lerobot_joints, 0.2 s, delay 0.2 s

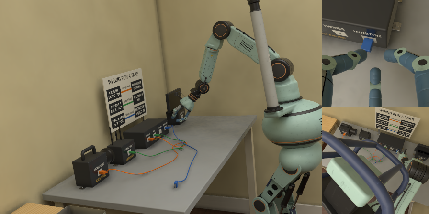R joints -18 38 114 141 27 -35, 536 261 99, 53 49 -69, 21 -86 -46, 27, tips 0 -22 147, 19 11 147, -18 10 147. Torso joints 280. Base. Camera -947 1654 587, 74 -64 -20, -67 -73 -12
{"j1.pos": -17.5, "j2.pos": 38.0, "j3.pos": 114.1, "j4.pos": 141.4, "j5.pos": 27.3, "j6.pos": -35.5, "grip.pos": 19, "thumb_x.pos": 0.0, "thumb_y.pos": -22.2, "thumb_z.pos": 146.5, "index_x.pos": 18.9, "index_y.pos": 11.3, "index_z.pos": 146.7, "middle_x.pos": -17.8, "middle_y.pos": 10.2, "middle_z.pos": 147.1, "t1.pos": 280.2, "forward.pos": 0.0, "left.pos": 0.0, "turn_left.pos": 0.0}

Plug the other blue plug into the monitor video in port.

{"j1.pos": -25.4, "j2.pos": 34.8, "j3.pos": 120.3, "j4.pos": 151.1, "j5.pos": 28.2, "j6.pos": -53.6, "grip.pos": 19, "thumb_x.pos": 0.0, "thumb_y.pos": -23.2, "thumb_z.pos": 146.5, "index_x.pos": 18.1, "index_y.pos": 10.7, "index_z.pos": 146.8, "middle_x.pos": -18.3, "middle_y.pos": 10.4, "middle_z.pos": 146.5, "t1.pos": 280.1, "forward.pos": -0.1, "left.pos": 0.0, "turn_left.pos": 0.0}
